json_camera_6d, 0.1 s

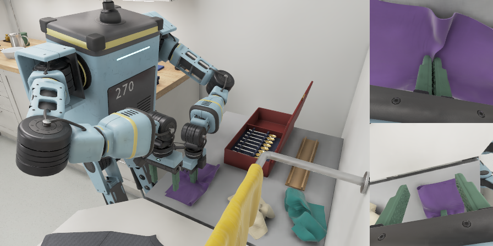R -63 188 886, 3 86 50, -86 -24 46, 70. L 35 217 1085, 2 86 51, 52 -45 73, 2. Base. Camera 750, -2 -86 -50
{"right": {"position": [-0.063, 0.188, 0.886], "rotation": [-0.516, 0.443, -0.733, -0.856, -0.239, 0.459], "gripper": 0.070}, "left": {"position": [0.035, 0.217, 1.085], "rotation": [-0.853, -0.253, 0.456, 0.521, -0.446, 0.727], "gripper": 0.002}, "base": [0.000, 0.000, 0.000]}

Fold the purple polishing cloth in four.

{"right": {"position": [-0.063, 0.188, 0.886], "rotation": [-0.516, 0.444, -0.733, -0.856, -0.240, 0.458], "gripper": 0.070}, "left": {"position": [0.035, 0.215, 1.084], "rotation": [-0.853, -0.253, 0.456, 0.521, -0.448, 0.726], "gripper": 0.002}, "base": [0.000, 0.000, 0.000]}
